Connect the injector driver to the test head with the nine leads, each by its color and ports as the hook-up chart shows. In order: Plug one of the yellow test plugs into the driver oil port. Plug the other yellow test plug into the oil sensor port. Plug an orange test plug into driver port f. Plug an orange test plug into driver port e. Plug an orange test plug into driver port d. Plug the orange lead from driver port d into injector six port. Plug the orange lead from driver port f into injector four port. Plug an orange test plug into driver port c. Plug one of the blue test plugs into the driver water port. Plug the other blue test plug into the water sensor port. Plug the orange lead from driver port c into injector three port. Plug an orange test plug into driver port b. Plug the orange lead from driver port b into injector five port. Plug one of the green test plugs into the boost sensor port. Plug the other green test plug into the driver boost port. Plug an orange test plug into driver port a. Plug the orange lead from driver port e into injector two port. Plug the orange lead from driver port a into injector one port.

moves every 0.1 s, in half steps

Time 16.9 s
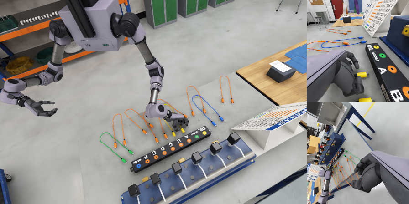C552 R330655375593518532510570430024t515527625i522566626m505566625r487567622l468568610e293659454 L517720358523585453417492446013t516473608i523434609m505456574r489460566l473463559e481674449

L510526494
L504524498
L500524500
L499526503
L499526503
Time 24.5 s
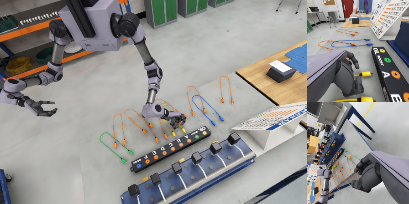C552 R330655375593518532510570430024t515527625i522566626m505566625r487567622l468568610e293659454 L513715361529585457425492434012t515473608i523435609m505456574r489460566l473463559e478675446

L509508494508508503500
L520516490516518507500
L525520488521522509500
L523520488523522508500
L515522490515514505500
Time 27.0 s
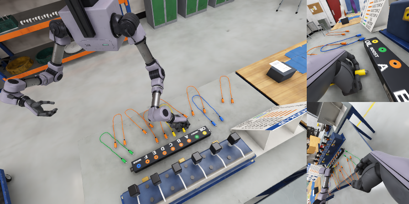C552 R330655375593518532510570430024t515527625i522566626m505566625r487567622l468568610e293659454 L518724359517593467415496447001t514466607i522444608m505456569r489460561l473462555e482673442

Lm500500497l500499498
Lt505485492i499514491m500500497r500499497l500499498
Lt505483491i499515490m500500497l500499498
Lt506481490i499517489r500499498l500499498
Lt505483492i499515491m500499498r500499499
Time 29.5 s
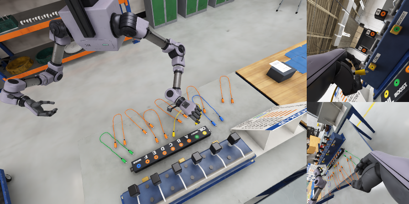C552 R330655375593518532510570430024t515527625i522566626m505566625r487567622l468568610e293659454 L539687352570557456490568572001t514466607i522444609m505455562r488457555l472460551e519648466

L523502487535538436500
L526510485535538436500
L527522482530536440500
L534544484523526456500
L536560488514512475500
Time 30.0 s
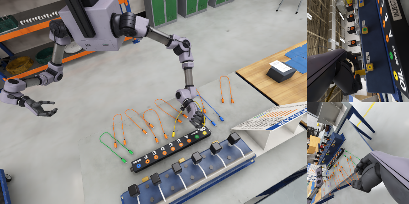C552 R330655375593518532510570430024t515527625i522566626m505566625r487567622l468568610e293659454 L547691348578530445544536582001t514466607i522444609m505455562r488457555l472460551e525640461

L524558490t504482491i499517489m500500501
L510542492500500504500
L502524495t504483492i499516490
L501510497t505485493i499515491
Lt504490496i499511494m500500499
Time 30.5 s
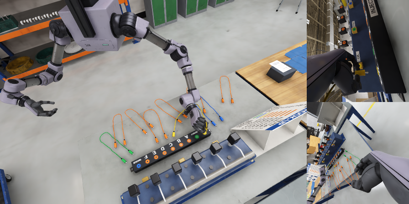C552 R330655375593518532510570430024t515527625i522566626m505566625r487567622l468568610e293659454 L550701346578529444546533582001t513466607i522444609m505455563r488457555l472460551e521647458

L500502500t503493498i499508497
hold
hold
hold
hold
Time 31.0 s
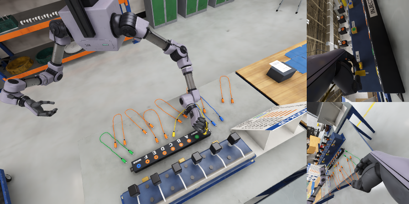C552 R330655375593518532510570430024t515527625i522566626m505566625r487567622l468568610e293659454 L550701346578529445546533582002t513467608i522444610m505455562r488457555l472460551e521647458

Lt503493497i499507496m500500501
hold
hold
L501504497504496505500t503493498i500506497
L501508497508492510500
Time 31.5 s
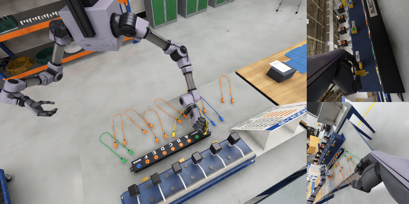C552 R330655375593518532510570430024t515527625i522566626m505566625r487567622l468568610e293659454 L550701346578531446545533583002t513467609i522444610m505455563r488457555l472460551e520647458

L501508497510490513500
L502510499509490511500
L502510499509490511500t502493497
L501510497509490511500
L501510497509490511500r500500501l500500501
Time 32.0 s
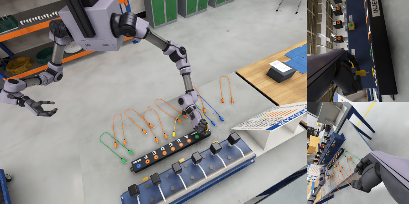C552 R330655375593518532510570430024t515527625i522566626m505566625r487567622l468568610e293659454 L551704346578544456533530589003t514467609i522444610m505455563r488457555l472460551e519649458

L501510497509492511500t502494498m500500501
L500510500505494507500
L500512500500498504500t502493497i499507496
L495514504491500504500t503489495i499510494
L493514505485500506500t503488495
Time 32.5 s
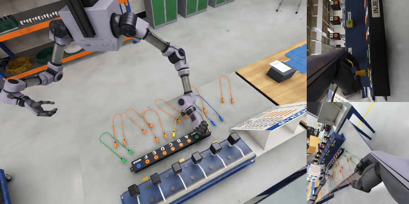C552 R330655375593518532510570430024t515527625i522566626m505566625r487567622l468568610e293659454 L550707346577549460528531591002t513467609i522444610m505455564r488457556l472460551e517651457

L494516507482500509500i499511494m500500499
L498518505482500509500t504487494i499512492
L499520507480500508500t506485493i499514491l500500499
L499522509480500508500t507483492i499516490r500500499
L497524510488500507500t508482491i499518488
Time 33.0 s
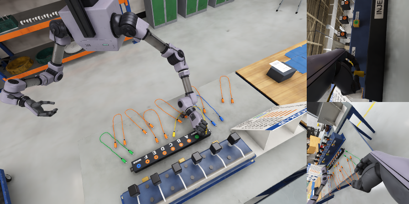C552 R330655375593518532510570429024t515527625i522566626m505566625r487567622l468568610e294659454 L550709346574546451525549584000t510465607i522444610m505455563r488457556l472460551e515653457

L497524510t509481490i499519487
Lt509480489i499521486
L497516508
hold
hold
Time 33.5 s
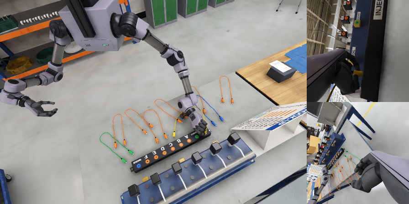C552 R330655374593518532510570429024t515527625i522566626m505566625r487567622l468568610e294659454 L550711346573546450524551582000t508463607i522444610m505455563r488457556l472460551e514654456

hold
hold
L501504502522500491500
L500494496541500483500t509484491i499517488m500500501r500500501l500500501
L500492496533500486500t506495497i500505495m500501505r500501505l500501504
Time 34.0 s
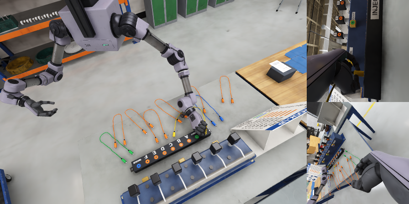C552 R330655375593518532510570430024t515527625i522566626m505566625r487567622l468568610e293659454 L550710346576549457526538589000t510464608i522444610m505455563r488457556l472460551e515653457

L501494497t504506501i501493499m500502508r500503507l500502505
Lt503509502i501490500m500500506r500501506l500501505
Lt504509502i501490501m500500506r500501506l500501505
Lt503506500m500500505l500501504
Lt502501499i500499500r500501503
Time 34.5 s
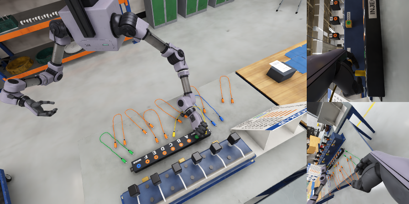C552 R330655375593518532510570430024t515527625i522566626m505566625r487567622l468568610e293659454 L550710346577550460527532591014t515474609i523433610m505456573r489460565l473462558e516652457

Lt500499499
hold
hold
L485476506
L470448512
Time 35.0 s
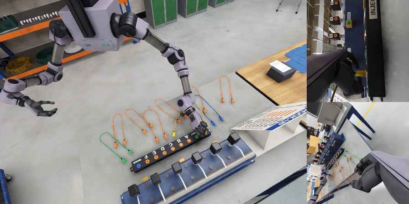C552 R330655375593518532510570430024t515527625i522566626m505566625r487567622l468568610e293659454 L549708346577550460527532591013t515473608i523434610m505457575r489460566l473462559e516652458

L468416513499500503500
L474400511493494509500
L461420511479482528500
L445452518468468548500
L439486520464462560500
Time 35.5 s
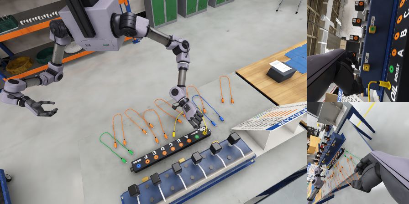C552 R330655375593518532510570430024t515527625i522566626m505566625r487567622l468568610e294659454 L538688350570560461508547588012t515473608i523434610m505457575r489460566l473462559e524642464

L444502516461462563500
L451512513463462563500
L453520511465462564500
L450528510466460566500
L451532511470460564500
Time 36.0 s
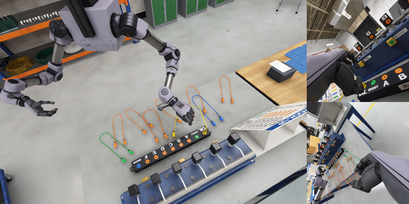C552 R330655375593518532510570430024t515527625i522566626m505566625r487567622l468568610e293659454 L523693353542580458446559560012t515473608i523434610m505457575r489460566l473462559e508658468

L451538511474458563500
L453544511476454564500
L449548508480454562500
L449550508484454561500
L454550508488454555500
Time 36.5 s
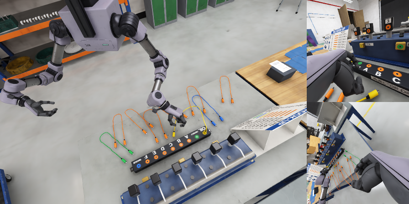C552 R330655375593518532510570430024t515527625i522566626m505566625r487567622l468568610e293659454 L508705356511586450404522517012t515473608i523434610m505457575r489460566l473462559e489671466

L460546508493460546500
L467538505497470536500
L478528505499478524500
L488518503502486514500
L492510501501492508500
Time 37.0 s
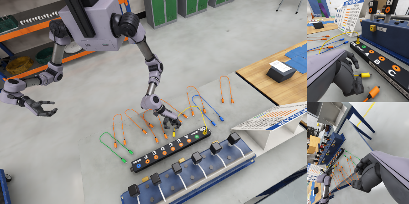C552 R330655375593518532510570430024t515527625i522566626m505566625r487567622l468568610e293659454 L500714357499585447401493490012t515473608i523434610m505457575r489460566l473462559e480675461

hold
L500500500
hold
hold
hold
hold
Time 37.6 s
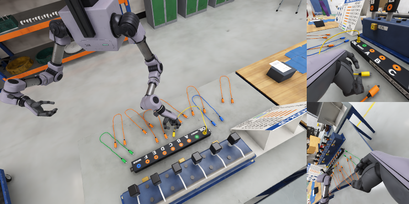C552 R330655375593518532510570430024t515527625i522566626m505566625r487567622l468568610e293659454 L500715357499585448401492489012t515473608i523434610m505457575r489460566l473462559e479675461

L510518483500502500500
L520536468500506500500
L515536472
L506528489
L501522497
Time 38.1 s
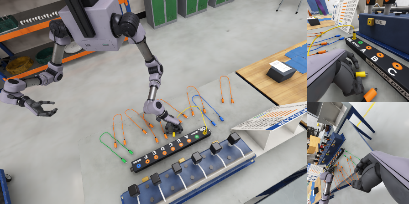C552 R330655375593518532510570430024t515527625i522566626m505566625r487567622l468568610e293659454 L503722352497585448401492492012t515473608i523434610m505457575r489460566l473462559e479675457

L500516500
L500510500
L500506500
hold
hold
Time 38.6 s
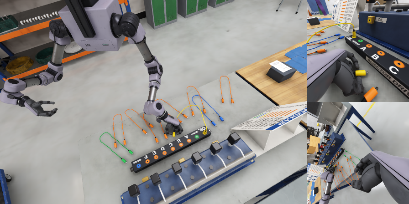C552 R330655375593518532510570430024t515527625i522566626m505566625r487567622l468568610e293659454 L503724352498585448401492492012t515473608i523434610m505457575r489460566l473462559e479675456

Lt500501500
Lt500497500i500504500
Lt500496500i499505500
hold
Lt500497500i499505500
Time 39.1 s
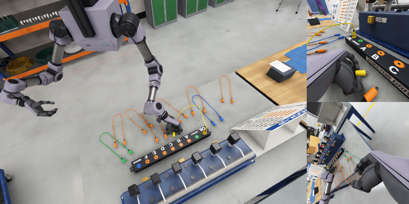C552 R330655375593518532510570430024t515527625i522566626m505566625r487567622l468568610e293659454 L503724352498585448401492492007t515470608i522439610m505457575r489460566l473462559e479675456

Li500505500
Lt500498500i500505500
Lt500502500i500501500
Lt501492496i499509495m500500498r500500498l500500499
Lt502484492i499516490m500500497r500500497l500500497
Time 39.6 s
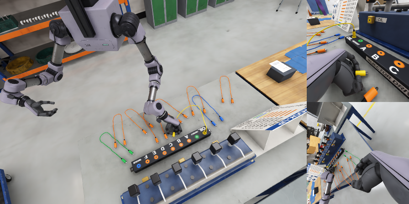C552 R330655375593518532510570430024t515527625i522566626m505566625r487567622l468568610e293659454 L503724352498585448401492492003t515468608i522444609m505457574r489460565l473462559e479675456

Lt503478489i498519486m500500497
Lm500500497r500500497
Li499518487m500500497r500500497l500500498
Li499518488m500500497l500500498
Lm500500497r500500497l500500498
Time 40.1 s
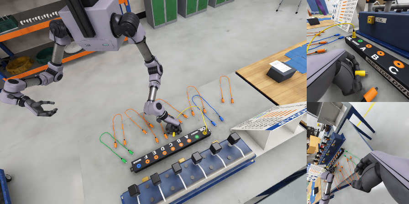C552 R330655375593518532510570430024t515527625i522566626m505566625r487567622l468568610e293659454 L503724352497585448401492492001t514467608i522445609m505457569r489460561l473462555e479675456

Lm500500497l500500498
Lt505480490i499518488m500500497r500499497l500499498
L499500503t504481491i498517489m500500497l500499498
L500478504t504482492i499516490m500500497r500499498l500499498
L500448506t504483492i499515491r500499498l500499498
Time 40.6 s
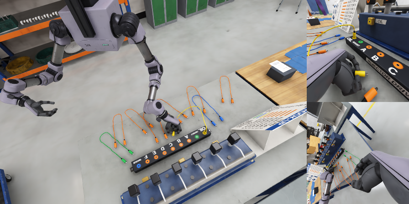C552 R330655375593518532510570430024t515527625i522566626m505566625r487567622l468568610e293659454 L503720352497585448401492492001t513467608i522445609m505456564r488459557l473461552e479675457

L510414504498498501500t504488495i499511494m500499498l500499498
L522392502499496503500t504492497i500508496m500499498r500499499
L542386492500492504500t504491497i499509496m500499499r500498499l500499499
L563394481500490506500t503490496i499509495
L581410471505484511500t503489495i499510494r500499500
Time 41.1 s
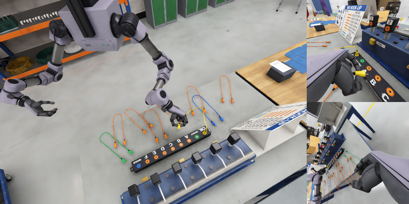C552 R330655375593518532510570430024t515527625i522566626m505566625r487567622l468568610e293659454 L513694350497585447402488486002t513467609i522445610m505455562r488457555l472460550e498667454

L593422464507476517500t503488495i499511494
L605444462507462527500i499511493
L609468465508452540500i499511494
L601492472504446548500
L588514477499444550500
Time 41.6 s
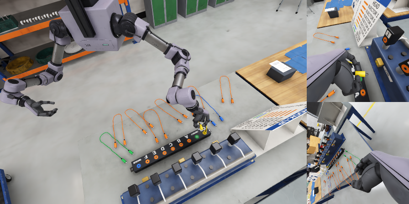C552 R330655375593518532510570429024t515527625i522566626m505566625r487567622l468568610e293659454 L540685342490585448424460449002t513467609i522445610m505455562r488457556l472460550e522642437

L565544480496456538500
L544566480495472526500t503490495i499509494
L518566486
L501550491500498500500t503490496i499509495
L496532495500502496500i499509495
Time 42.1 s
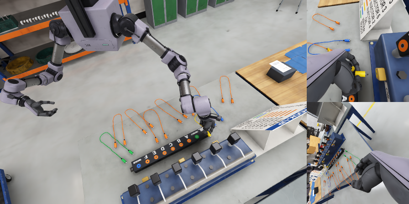C552 R330655375593518532510570430024t515527625i522566626m505566625r487567622l468568610e293659454 L548698338486582444442447438002t513467609i522445610m505455562r488457556l472460550e516645428

L495516498
L498506501t503493497i499506496
Lt503494498i500505498
Lm500500501r500501501l500500501
Li500506497
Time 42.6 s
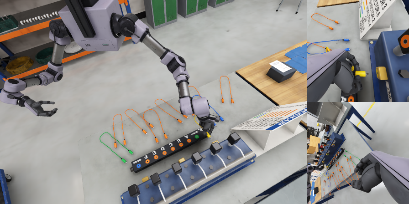C552 R330655375593518532510570430024t515527625i522566626m505566625r487567622l468568610e293659454 L547700338487582444441448438003t514468609i522444611m505455563r488457556l472460551e514647428

hold
hold
hold
L505500491502498499500
L508498484
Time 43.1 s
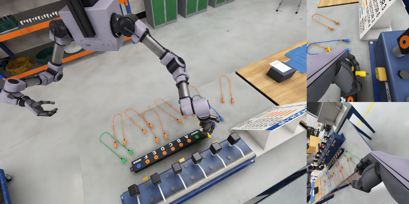C552 R330655375593518532510570430024t515527625i522566626m505566625r487567622l468568610e293659454 L548700337487582444441449437003t514468609i522444610m505455563r488458556l472460551e513647427

L508498477500496500500
L509498479501496502500
L508498484503496501500
L506498487t502493497i499507496m500500501r500500501l500501501
L506498487503494501500t502489495i499510494
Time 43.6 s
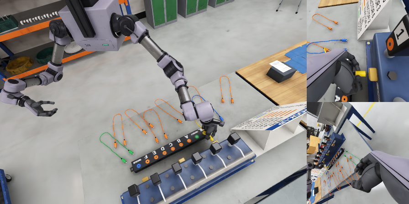C552 R330655375593518532510570430024t515527625i522566626m505566625r487567622l468568610e293659454 L550699332488583445444449435003t514468609i522444610m505455564r488458557l472460552e509647419

L505498485505488502500t503488495i499511494
L506496483507486501500t503487494i499512493m500500499r500500499l500499499
L505494481507486501500t505485493i499514491
L506494478505484502500t506484492i499516490
L505494476505484502500t508482491i499517488
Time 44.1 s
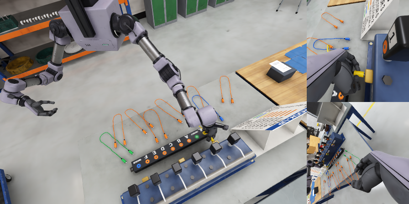C552 R330655375593518532510570430024t515527625i522566626m505566625r487567622l468568610e293659454 L551699330492586449455452425000t510465607i522445610m505455563r488458556l472460551e502643407

L505492476t509481490i499519487
L505492476t510480489i498521485
L504492483499500498500
L504492483
hold
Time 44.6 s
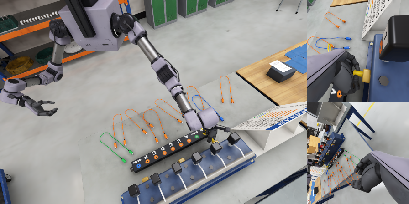C552 R330655376593518532510570430024t515527625i522566626m505566625r487567622l468568610e293659454 L552699329494587451457453423000t509464607i522444610m505455563r488458556l472460551e499640401

Lt509481489i498521485
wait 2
L502496495490514497500t505490496i499511494
L502500506484528493500t501500500i500501500
L499500509489522494500t500501500i500499500
L496500506496510500500t500501500
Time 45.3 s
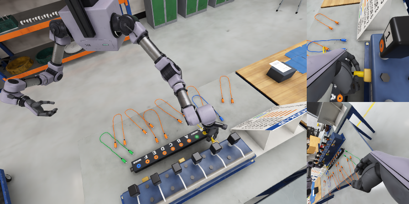C552 R330655375593518532510570430024t515527625i522566626m505566625r487567622l468568610e293659454 L552699329491583446446450432002t509466608i522444610m505455563r488458556l472460551e504646412

Lt500500499
L498502505t500501499i500500499
Lt500505500i500495499m500500501
Lt504509500i501490499m500501505r500502505l500502504
Lt506509501i501491500m500502507r500502506l500501504
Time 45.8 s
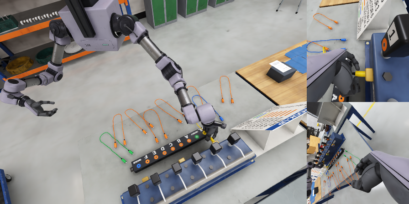C552 R330655375593518532510570430024t515527625i522566626m505566625r487567622l468568610e293659454 L551699330489583445446449433009t509470607i522438609m505456565r488458557l472460552e506646414

Lt505503501i500496500m500501507r500502507l500501504
Lt503499501m500500506r500500505l500501504
Lr500500504l500501504
Ll500501503
Lt501499500m500500501l500501502
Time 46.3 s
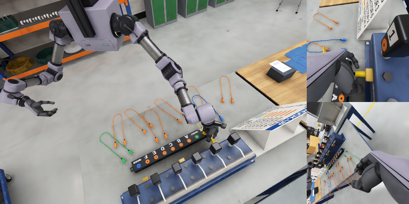C552 R330655375593518532510570430024t515527625i522566626m505566625r487567622l468568610e293659454 L551699330489583445445449433013t515473608i523434609m505457574r489460566l473462559e506646414

Lm500500501
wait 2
Rt500499500i500502500m500499500
Rt500491501i501511502m500493496r500495497l500499499
Rt499477502i502525502m500481478r501481485l503487494
Rt500469500i503533499m500479462r502472463l505474480
Rt500470497i502526497m500485460r501480454l505472463
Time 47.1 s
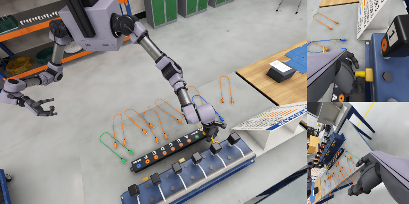C552 R330655375593518532510570430053t515502626i525595627m505545595r489541596l472547597e293659454 L551699330489583445445449433012t515473608i523434609m505457574r489460566l473463559e506646414

Rt501481496i502515497m500496472r500492464l503484459
Rl500496474
Rt500496499m500500494r500500494l499502488
Rm500500498r500501496l500500495
Rl500500497
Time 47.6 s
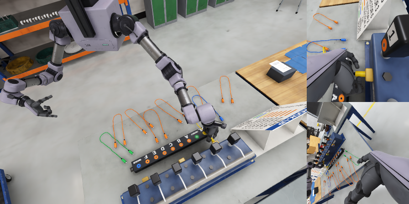C552 R330655375593518532510570430072t515487623i526605625m505543575r489539567l473538561e293659454 L551699330489583445445449433012t515473608i523434609m505457574r489460566l473463559e506646414

R489510500505506507500t500510502i500494501 L507486506
R471526499513516521500t500513501i499491501 L519464514500498500500
R451546501522528534500t500515500i499489501 L514444524503506501500
R434562501531542544500t500512495i499490499 L486432534507520506500
R419572503535554549500t500510490i499489494 L446436533510538515500
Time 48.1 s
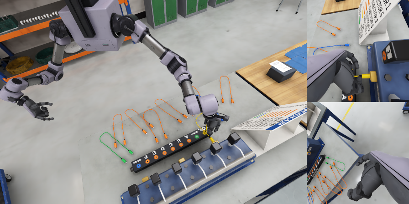C552 R318667374591539514474580445046t515506622i524590625m505543575r489540566l473538560e293660457 L550687336482584449441450437012t515473608i523434609m505457574r489460566l473463559e514642421

R416576506534562547500t500510487i499489490 L412450523515556520500
R419572507530564542500t500510488i499490486 L392466511514564524500
R419570509529568540500t500510493i499491489 L384474506509568529500
R422570510526574537500t500511497i499491494 L382476507506568530500
R428566514521574535500t500507499i499490498 L386476507503566529500
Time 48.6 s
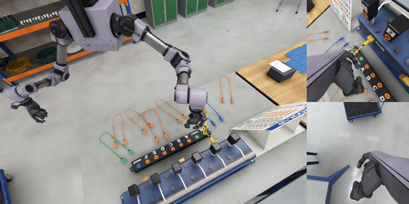C552 R296686375568569477429570498022t515522608i523574610m505543575r489540566l473538560e301666461 L520678340443579478426439472012t515473608i523434609m505457574r489460566l473463559e520638425

R430564518517574536500i500495500 L383476509499566529500
R428564519513576538500t500502500i500495500 L378476508495566530500
R432562519509574539500t500501500i500496500 L382476511493562531500
R434560523509572544500 L383476511490560534500
R433560525508568551500t500502500 L382476511486560536500
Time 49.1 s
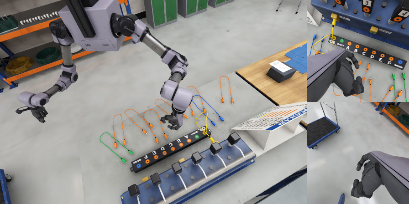C552 R274703379515588455427540555015t516525608i523566610m505543575r489540566l473538560e314672460 L488671344421560514442420516012t515473608i523434609m505457574r489460566l473463559e516641423

R432562530507562560500t500499500i500498500 L379474515483558537500
R440556528507548560500t500505498i499493497m500500498r500500498l500500498 L381474516483554537500
R453546523507532553500t500501500i500501500m500500499r500500499l500500499 L380474518481552538500
R468528513504518537500i500502500m500500501 L380472518478548541500
R487514505m500500501r500500501l500500501 L383470519476546542500
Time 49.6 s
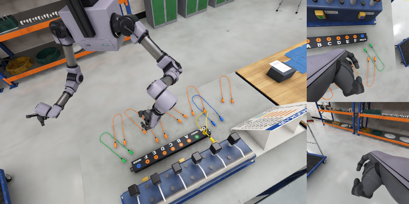C552 R260714385464586463438508578012t516527608i523565609m505543574r489540565l473538559e325675457 L457664350419538544487414550012t515473608i523434609m505457574r489460566l473463559e508649420

R496504502500502506500 L382470522477544544500
L382470522478538546500
L392472522479532545500
L417476519485524536500
L446482511490516523500
